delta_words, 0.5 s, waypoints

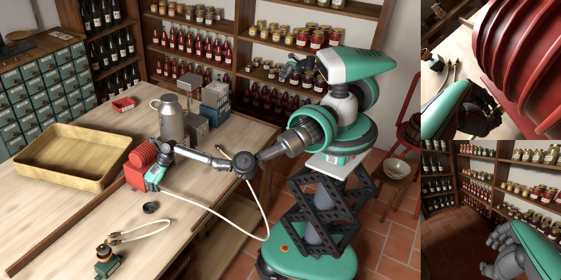R 408 964 1836, -52 84 15, 7 -13 99, 31, tips 15 24 124, 21 70 126, 4 70 125, -12 70 122, -27 73 109. L -254 1145 1138, 3 98 19, 72 -16 68, 12, tips 19 -33 125, 21 -63 127, 3 -57 126, -12 -51 120, -28 -53 109. Base. Camera 1192, 0 61 79, 100 0 0

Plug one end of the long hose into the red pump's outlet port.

R left 1 open 1t500499500i500500500m500500500l500501500 L left 5 up 1 away 6 tipnear 1 ccw 1 tipright 2 close 12t503453473i498531486m502514493r500503499l500501500 B500500500
